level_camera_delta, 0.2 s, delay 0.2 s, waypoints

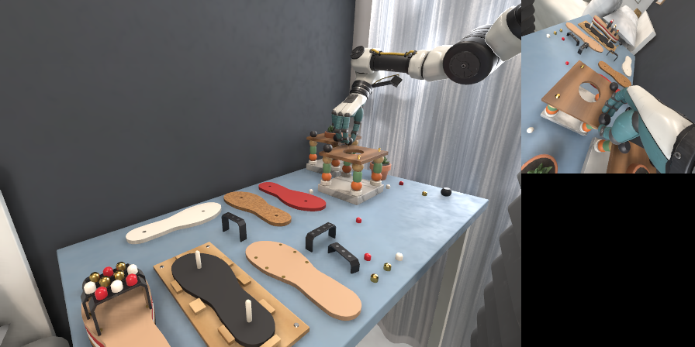R 272 195 857, 0 100 0, -81 -1 -59, 23, tips 15 27 124, 24 66 125, 7 65 125, -10 40 66, -21 39 59. Base. Camera 346, -1 33 94, 100 4 0

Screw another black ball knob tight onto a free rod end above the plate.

R502500500500561499479t503529489i498487496m499487494r500500497l501500497 B500500500
